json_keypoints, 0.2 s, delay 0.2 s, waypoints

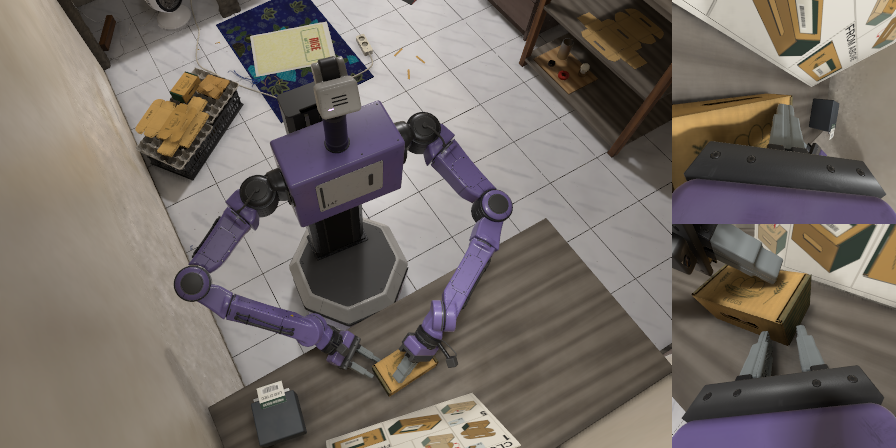R 562 -134 24, 66 57 -50, 65 -76 0, 36. L 623 -79 74, 37 -74 -56, -9 -63 77, 0. Base. Camera 816 -237 1480, -43 11 -89, 38 92 -7
{"right": {"points": [483.4, -202.5, 83.8, 544.1, -113.2, 24.4, 580.5, -155.6, 24.2]}, "left": {"points": [579.3, 9.9, 140.7, 622.4, -85.5, 81.3, 624.1, -73.0, 65.8]}, "base": [0.0, 0.0, 0.000]}

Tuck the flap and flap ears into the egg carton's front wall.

{"right": {"points": [483.0, -207.3, 89.7, 545.7, -120.1, 29.6, 580.6, -162.4, 29.6]}, "left": {"points": [578.9, 8.5, 140.1, 620.4, -86.8, 79.3, 622.0, -74.2, 63.9]}, "base": [0.0, 0.0, -0.001]}
